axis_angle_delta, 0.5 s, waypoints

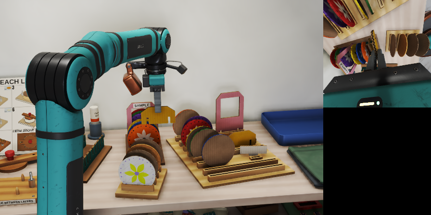R 644 -266 206, 0 -1 -100, -100 3 0, 5. Camera -861 -190 716, 95 -6 -32, -7 -100 -3

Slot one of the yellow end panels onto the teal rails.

position: -2.7 18.4 -0.5; rotation: 0.07 0.01 -1.00 8.2; gripper: 0.0
